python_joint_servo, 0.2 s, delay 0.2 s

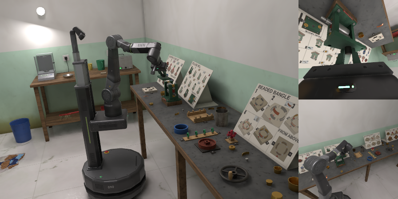R joints 34 20 69 42 95 86, 487 -170 241, 31 59 -74, -88 47 1, 21. Torso joints 314. Base. Camera 347 -2071 688, 1 95 -32, 100 -4 -8
arm.servo_j([0.597, 0.353, 1.201, 0.730, 1.658, 1.508])
arm.gripper.move(0.021)
torso.move(0.314)
base.move(0.000, 0.000, 0.000)

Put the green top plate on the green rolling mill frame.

arm.servo_j([0.630, 0.421, 1.139, 0.733, 1.662, 1.489])
arm.gripper.move(0.000)
